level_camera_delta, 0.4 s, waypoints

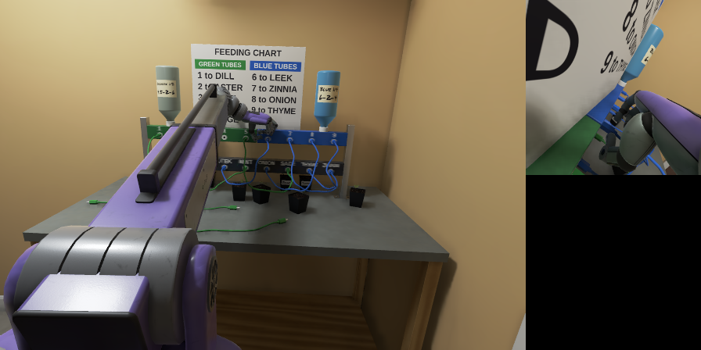R 20 162 1047, 32 91 25, 94 -34 5, 8, tips 17 28 104, 18 68 105, 7 34 82, -8 30 74, -19 30 67. Base. Camera 402, 1 28 96, 100 -3 0

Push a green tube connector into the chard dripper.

R500498498500500500501t500500500i500500500m499501504r499501503l501501502
